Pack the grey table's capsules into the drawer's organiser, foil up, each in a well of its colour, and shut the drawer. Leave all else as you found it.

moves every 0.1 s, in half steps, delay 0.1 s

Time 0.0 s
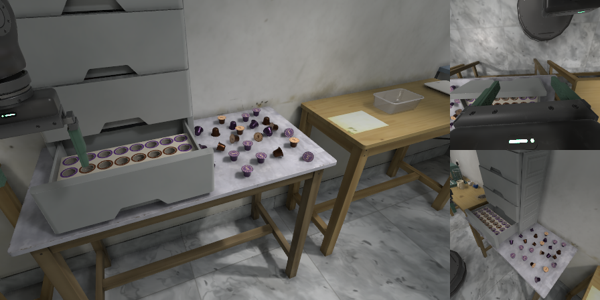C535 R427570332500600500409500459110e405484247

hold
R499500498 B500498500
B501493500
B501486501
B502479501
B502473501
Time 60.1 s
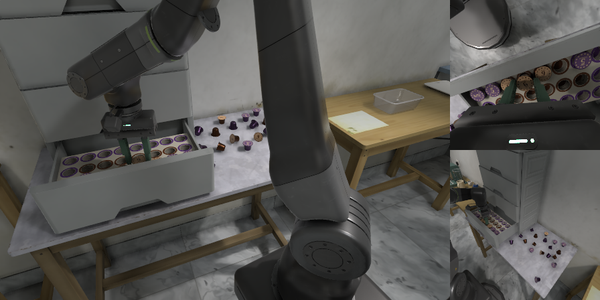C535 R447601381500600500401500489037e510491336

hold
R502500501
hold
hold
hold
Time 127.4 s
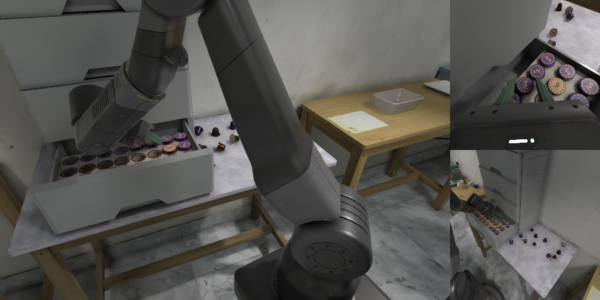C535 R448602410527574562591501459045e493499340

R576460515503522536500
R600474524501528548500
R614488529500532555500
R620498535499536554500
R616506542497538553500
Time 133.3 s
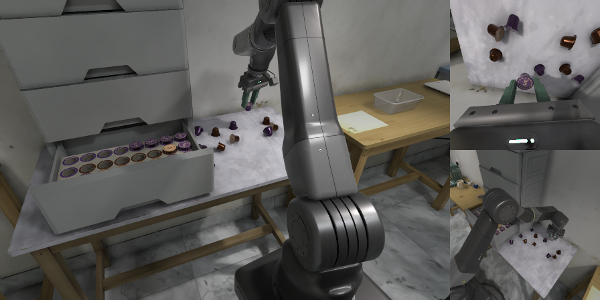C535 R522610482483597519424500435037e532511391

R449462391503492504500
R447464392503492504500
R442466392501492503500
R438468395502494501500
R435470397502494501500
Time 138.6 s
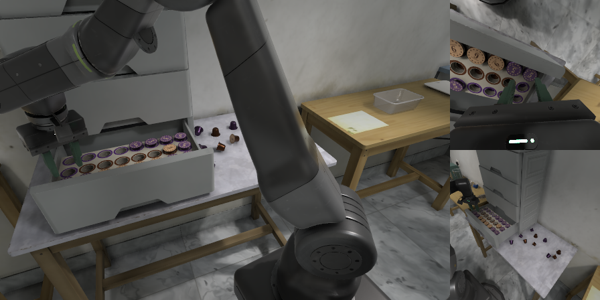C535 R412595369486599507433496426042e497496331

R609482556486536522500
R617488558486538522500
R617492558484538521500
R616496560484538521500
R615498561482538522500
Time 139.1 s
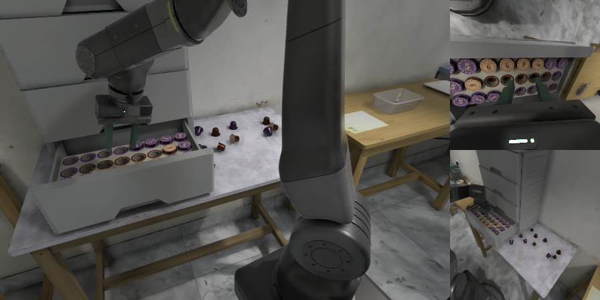C535 R444590385465594502415470457045e526486332

R611502564478538520500
R609506567476538519500
R604512574472540519500
R600518581468540517500
R589526588463538514500
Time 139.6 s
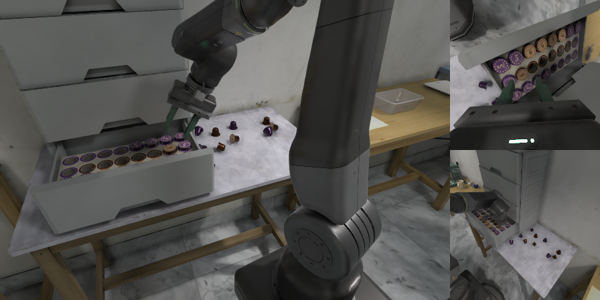C535 R471592402449586498414449494045e534485336

R579530594459538512500
R565536603456536506500
R548542610452532501500
R527548614450530496500
R513548616451528490500
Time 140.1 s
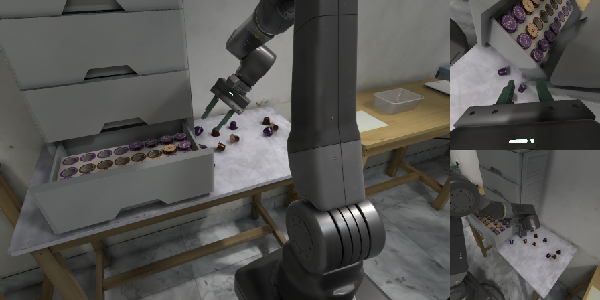C535 R490600429439578485425450544045e533494366

R502548615451524485500
R499550613453524486500
R498548601459522487500
R498544585465518488500
R497540560475512491500
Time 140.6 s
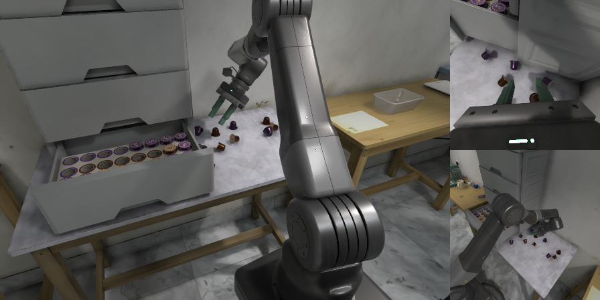C535 R492614460442573464436486575045e529521401

R498536538485508494500
R499518515
hold
R499498497
hold
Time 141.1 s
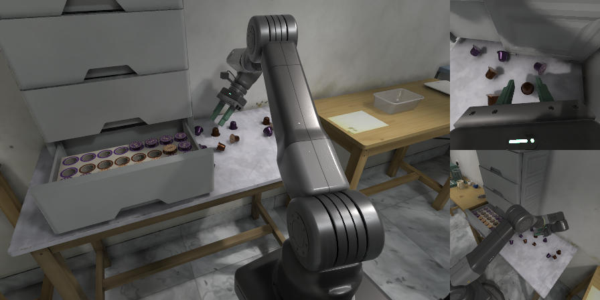C535 R492622469443571458440500580045e528535411

hold
hold
hold
R497496496
hold
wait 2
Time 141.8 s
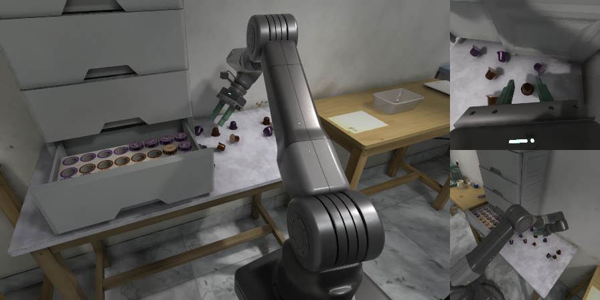C535 R491622469443571458440500580045e528535411

R497520501
R494540503498502499500
R496544503
R500536500
R501524498
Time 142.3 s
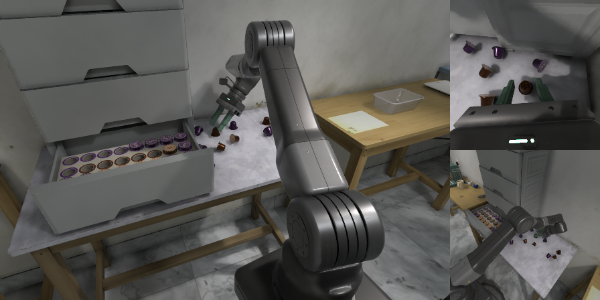C535 R491629470443570458441501581045e527540414

R499516497
hold
hold
R501498498500500500481
hold
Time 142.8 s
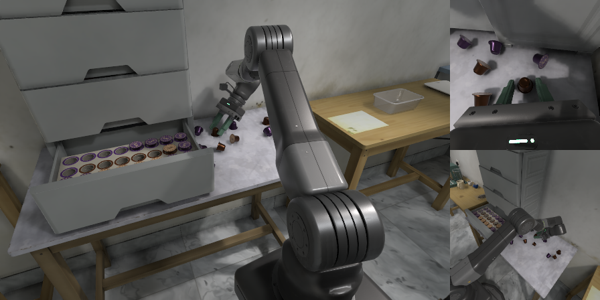C535 R491632470443570458441501581045e527541415

hold
hold
hold
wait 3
R502476496502500496500
R506454492504500493500
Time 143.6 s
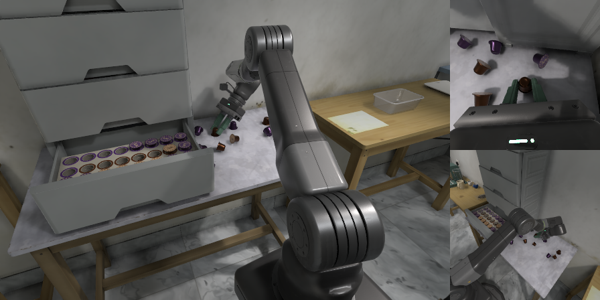C535 R491633470443570458441501581028e527541415

R522442476511502479500
R544446460520504463500
R561454444529508450500
R573472435534510441500
R582484431537512436500
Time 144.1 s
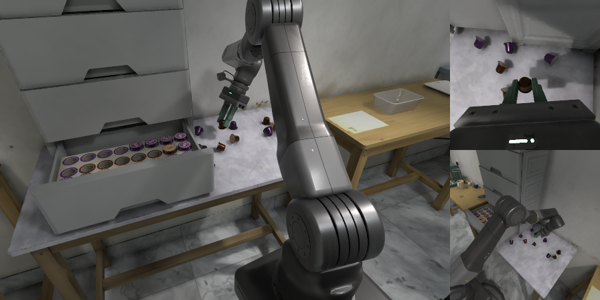C535 R502619460467591474446504584028e526514393

R584492432538512434500
R579496433537512436500
R570500437535512439500
R559502445533512443500
R545506454528510447500
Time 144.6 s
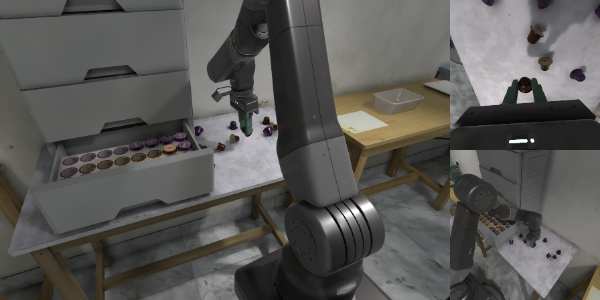C535 R523618443522597507459503591028e522499371

R530518466522506459500
R518530478515502472500
R508536489508502486500
R503538495
R501534498
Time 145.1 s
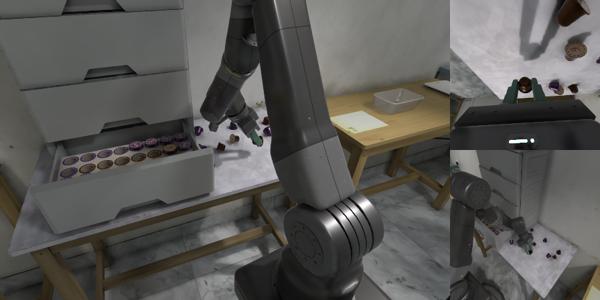C535 R528624436548586520463500593028e516501372

R503528499
R501520498
R501512498500500500517
R501504498
hold
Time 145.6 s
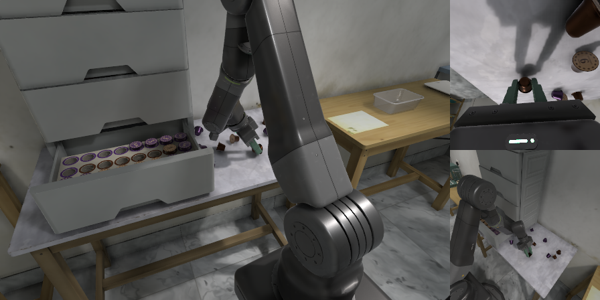C535 R528631436548585519463500593028e514505377

R500500500
R500500500
hold
hold
hold
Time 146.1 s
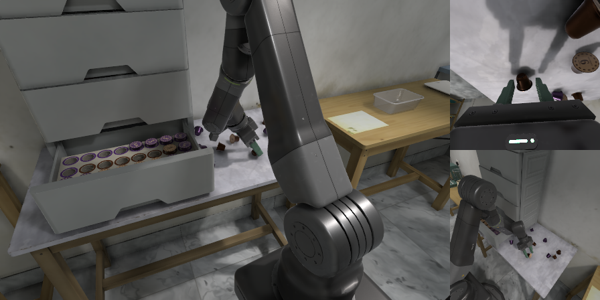C535 R528631436548585519463500593045e514505377

hold
hold
hold
R503500499
hold
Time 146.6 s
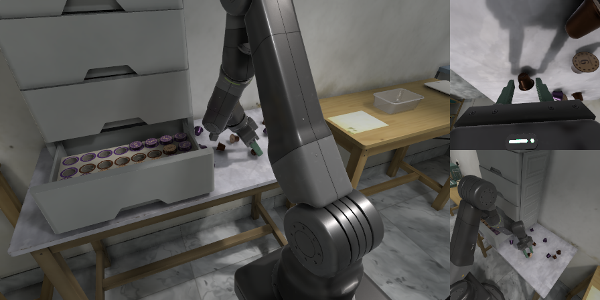C535 R528631436548585519463500593045e514505377

hold
hold
R501474498499500502500
R501450498497498505500
R501444498490498515500
R501452498481496526500
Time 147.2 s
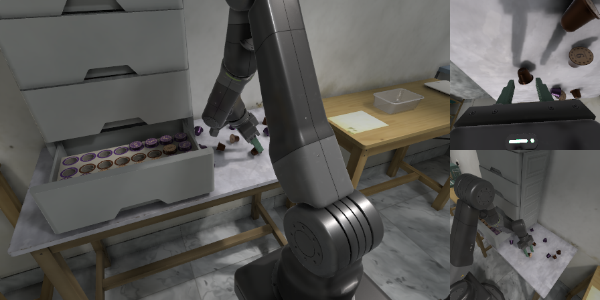C535 R529625436545587518462500593045e518500371

R503466499476494537500
R503478499472492544500
R500488500469490549500
R498492499466490555500
R498496499464488563500
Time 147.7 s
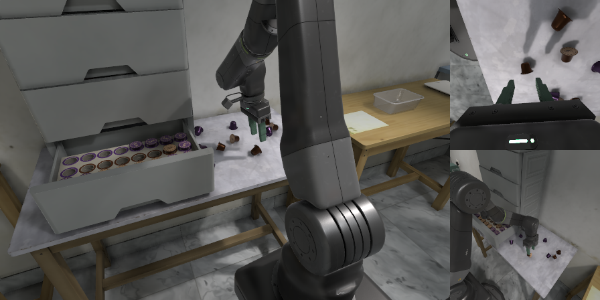C535 R529618437513599499456507589045e528497370

R498498499467488566500
R500502500471490564500
R500506500474492557500
R499518497483494541500
R499526497489496526500
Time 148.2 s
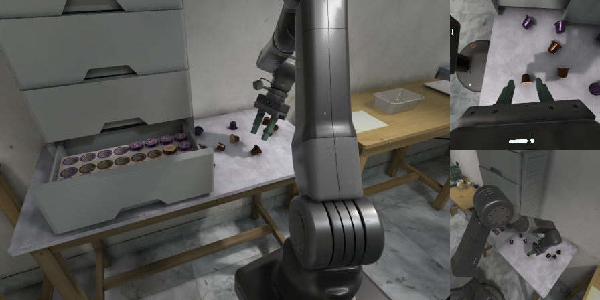C535 R529618437459586470444502583045e542505386

R499518497493498512500
hold
hold
hold
hold
R499518497
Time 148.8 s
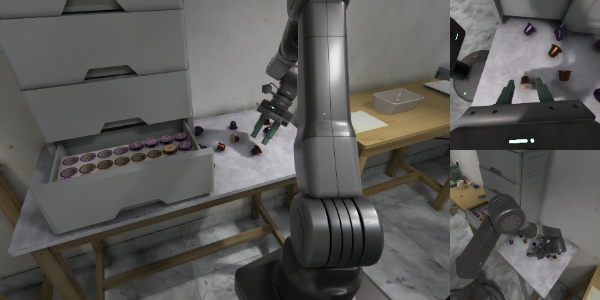C535 R529622437450579465442500582045e545510392

R502538496500498500500
R501540498
R501532498
R499522497
R499514497
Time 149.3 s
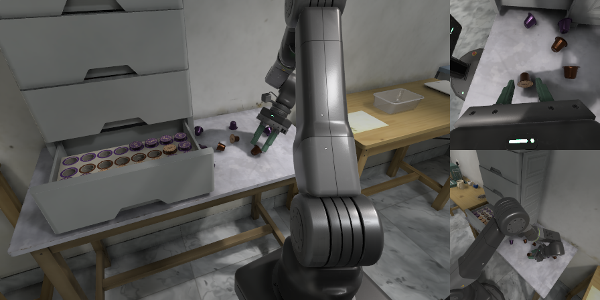C535 R529630437450579464441500581045e545514396

hold
hold
R500498500500500500490
R500500500
hold
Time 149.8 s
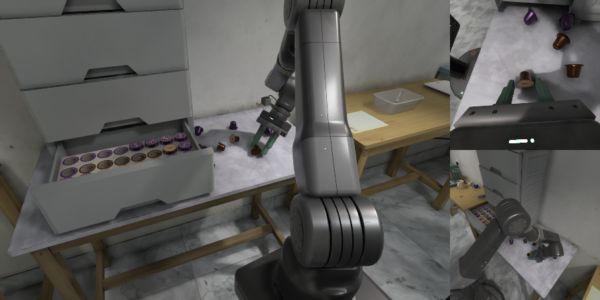C535 R529632437450579464442500581045e545515397

hold
R499498497
hold
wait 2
R496474495503500499500
R490448490505500496500
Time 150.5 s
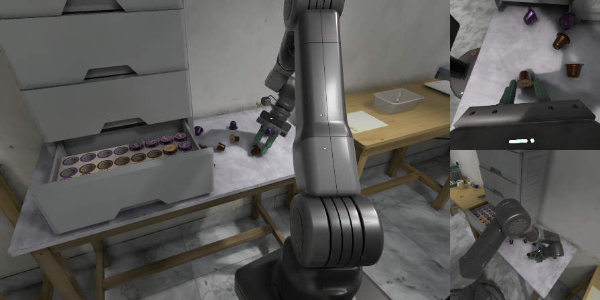C535 R529632437450579464442500581036e545515398

R473430479512498490500
R453424468520498484500
R431420454528496474500
R417424444535496469500
R408428439538496468500
